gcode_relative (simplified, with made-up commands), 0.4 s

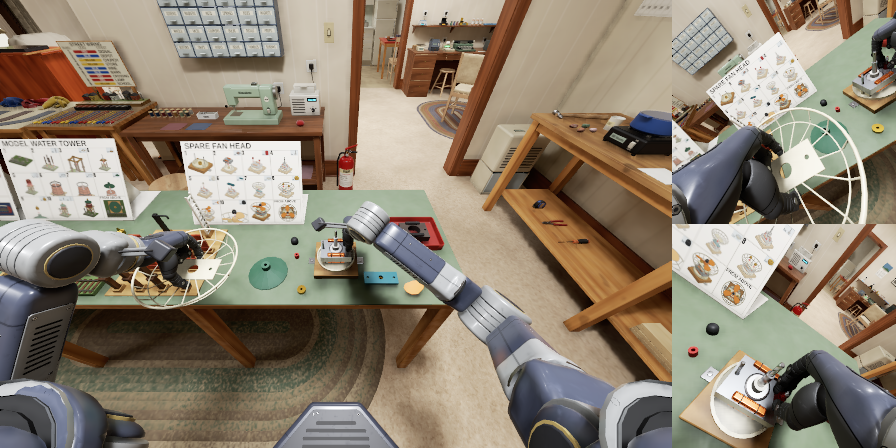R 545 -41 84, 0 7 -100, 100 1 0, 6, tips 15 35 124, 24 54 125, 6 57 125, -10 43 56, -22 42 51. L 383 310 194, 0 -6 -100, -100 0 0, 33, tips 15 -14 124, 16 -79 125, 6 -45 63, -10 -42 56, -22 -42 51. Base. Head 0 45. Camera 106 -7 609, 71 0 -70, 0 -100 0

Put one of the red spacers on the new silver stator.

T1 G91 G1 X-0.3 Y0.0 Z3.8 A0.0 B0.0 C0.0 S16.4
T1 M100 (thumb) -0.1 -9.0 1.2
T1 M100 (index) 0.2 7.2 0.2
T1 M100 (middle) -0.2 7.6 1.2
T2 G91 G1 X0.0 Y0.0 Z0.0 A0.0 B0.0 C0.0 S17.9
